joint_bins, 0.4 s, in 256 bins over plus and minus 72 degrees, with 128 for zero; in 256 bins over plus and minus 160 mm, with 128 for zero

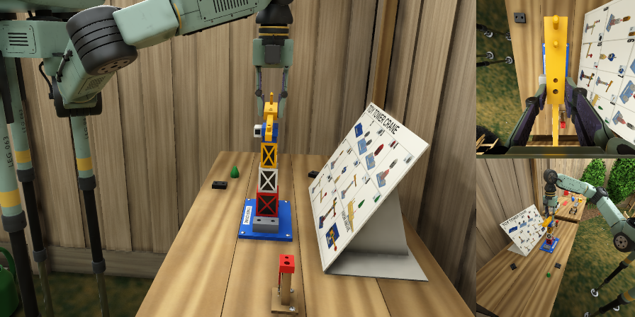R joints 47 111 -74 91 -69 105 -51, 726 22 1019, 0 0 -100, 98 20 0, 30. Torso joints 605. Base. Camera 903 -800 1173, -28 91 -31, 95 30 1

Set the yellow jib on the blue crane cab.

128 128 128 128 128 128 128 51 128 128 128 128
